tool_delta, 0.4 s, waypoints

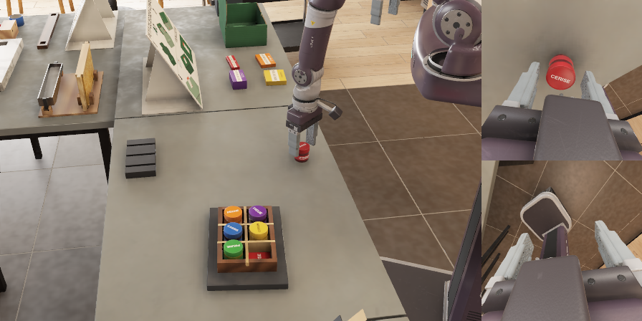R 422 625 1622, 1 100 0, 65 0 76, 94. L 160 862 1281, -1 100 0, 69 0 73, 64. Base. Camera 1707, -1 58 82, 100 1 0

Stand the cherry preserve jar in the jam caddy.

R500500500500500500500 L500500501500500500460 B500500500
